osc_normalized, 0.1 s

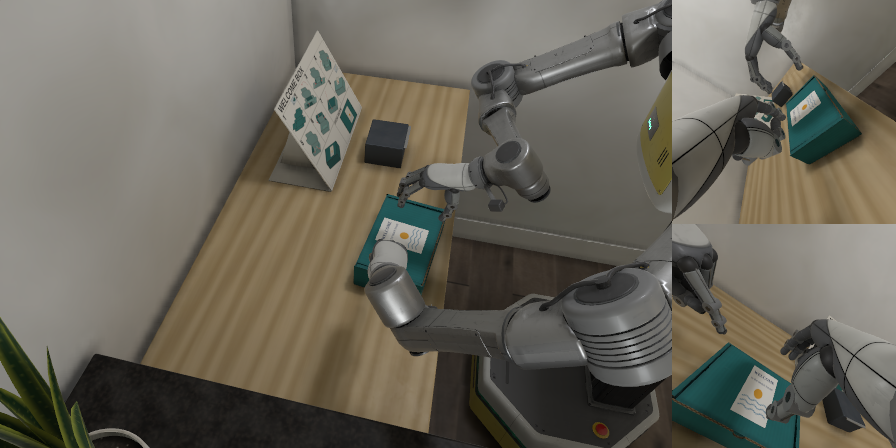R 550 102 972, 26 -3 -97, 96 -12 26, 79, tips 11 3 134, 25 98 136, 6 99 135, -12 99 131. L 611 282 943, 25 -23 -94, 3 97 -24, 0, tips 27 -85 102, 31 -118 131, 5 -44 70, -11 -41 64. Base. Camera 567 902 1806, 15 -64 -75, -97 -22 0

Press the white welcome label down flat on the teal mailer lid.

[0.000, 0.000, 0.000, 0.000, 0.000, 0.000, -0.54, 0.000, 0.000, 0.000, 0.000, 0.000, 0.000, 0.000, 0.000, 0.000, 0.000, 0.000, 0.000, 0.000, 0.000, 0.000, 0.000, 0.000, 0.000, 1.00, -0.001, 0.011, 0.011, 0.000, 0.000, 0.000, 0.000, 0.000, 0.000, 0.000, 0.000, 0.000, 0.000, 0.000, 0.000]
